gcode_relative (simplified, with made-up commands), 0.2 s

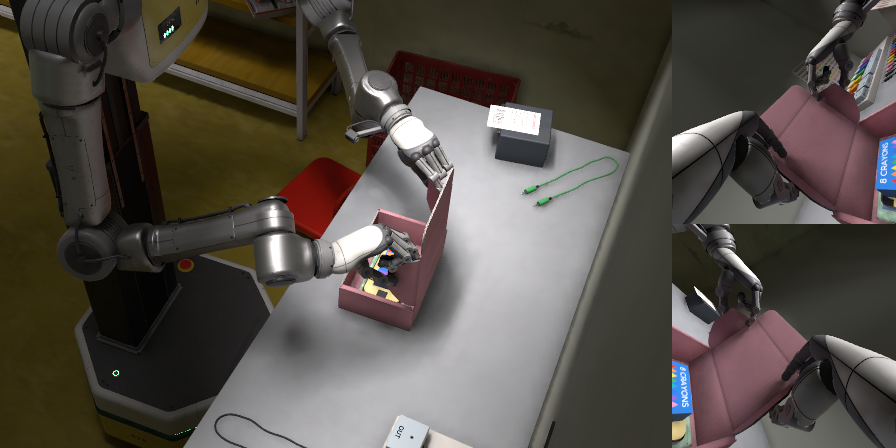R 628 -187 1021, 68 23 -70, 46 61 65, 24, tips 14 23 134, 16 79 135, 7 47 80, -11 44 71. L 633 19 1020, 67 -25 -70, -44 62 -64, 25, tips 14 -20 134, 16 -77 135, 7 -47 77, -11 -44 71. Base. Camera 810 -1095 2152, -21 63 -74, 93 35 3

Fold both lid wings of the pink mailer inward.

T1 G91 G1 X-2.0 Y3.4 Z-1.4 A2.6 B-1.4 C-5.5 S23.5
T2 G91 G1 X-2.2 Y-2.9 Z-1.0 A-2.8 B-1.1 C5.5 S28.8
T2 M100 (index) 0.3 -1.2 0.1
T2 M100 (middle) 0.0 0.1 1.4
